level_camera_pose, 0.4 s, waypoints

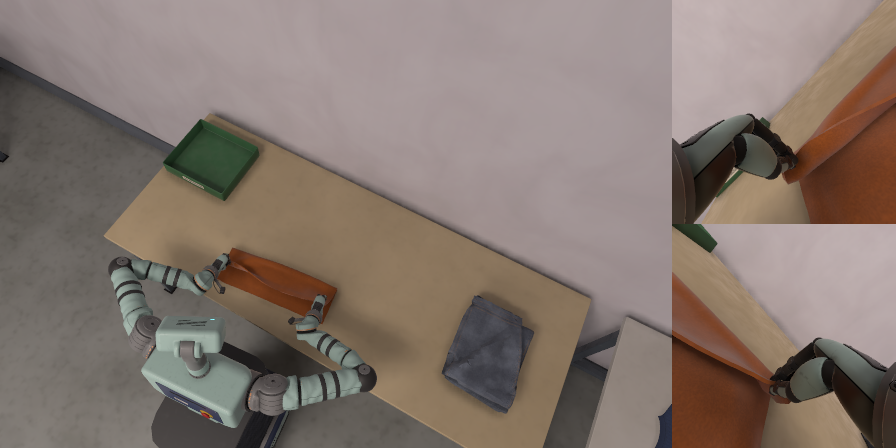R -27 1875 569, 16 92 37, 36 -40 84, 0, tips 12 32 105, 18 40 105, 3 40 107. L -420 1878 739, 15 92 36, -36 39 -85, 0, tips 10 -36 103, 17 -34 102, 2 -44 108. Base. Camera 2741, 2 90 44, 100 -2 0
R493969392516592537536460584000t500500500i500500500m500500500 L395970435515592536464539415000t500500500i500500500m500500500 B500500500

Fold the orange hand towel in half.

R491974385518589541535455582000t504533483i497480489m502487492 L392975428517590541465544418000t507473485i499513492m503517490
